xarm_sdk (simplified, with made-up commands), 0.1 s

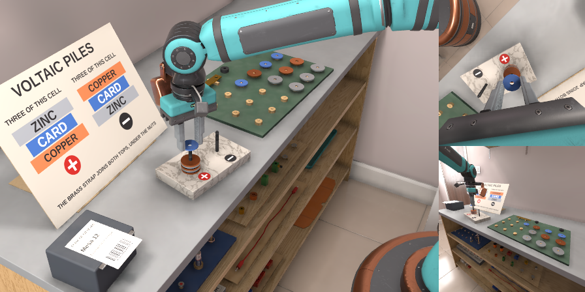R 553 461 103, 0 0 -100, 14 99 0, 34. Camera -182 1039 775, 60 -54 -59, -67 -75 1
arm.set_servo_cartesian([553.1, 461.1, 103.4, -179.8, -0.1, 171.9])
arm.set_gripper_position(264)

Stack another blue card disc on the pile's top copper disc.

arm.set_servo_cartesian([552.9, 461.1, 88.8, -179.8, -0.1, 171.9])
arm.set_gripper_position(189)
